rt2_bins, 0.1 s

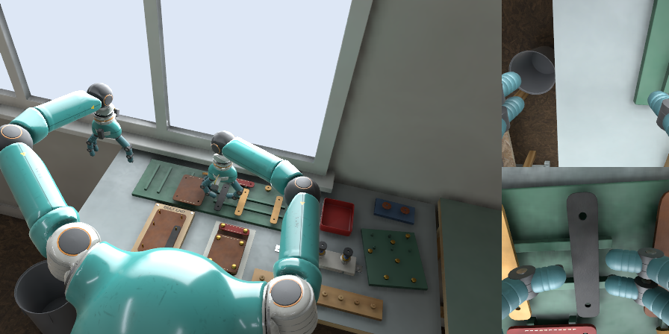R 570 39 28, 0 -1 -100, 1 100 -1, 29, tips 0 -24 129, 12 23 131, -12 23 131. L 570 409 110, 1 1 -100, -1 -100 -1, 108, tips 0 64 145, 12 -62 147, -12 -62 147. Base. Camera -372 -207 1158, 69 12 -71, 23 -97 7

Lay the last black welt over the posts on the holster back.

0 128 128 126 128 128 128 195 128 128 128 128 128 128 128 128 128 128 128 128 128 128 128 36 128 128 128 128 128 128 128 128 128 128 128 128
